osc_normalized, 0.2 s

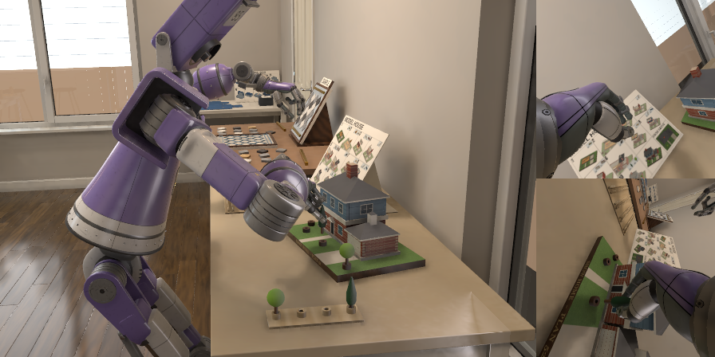R 429 1 95, 63 -7 -78, 12 99 1, 7, tips 15 30 124, 15 61 125, 6 44 63, -10 42 56. L 421 413 317, 40 -14 -91, -85 31 -42, 12, tips 14 -33 124, 23 -61 125, 6 -61 125, -10 -40 66. Base. Camera 150 -1354 592, 10 96 -27, 99 -11 -2

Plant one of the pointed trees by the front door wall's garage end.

[0.002, 0.001, -0.002, -0.003, 0.004, -0.005, 1.00, 0.000, 0.000, 0.000, 0.000, 0.000, 0.000, 0.000, 0.000, 0.000, 0.000, 0.000, 0.000, 0.000, 0.000, 0.000, 0.000, 0.000, 0.000, 0.74, 0.000, 0.000, 0.000, 0.000, 0.000, 0.000, 0.000, 0.000, 0.000, 0.000, 0.000, 0.000, 0.000, 0.000, 0.000]
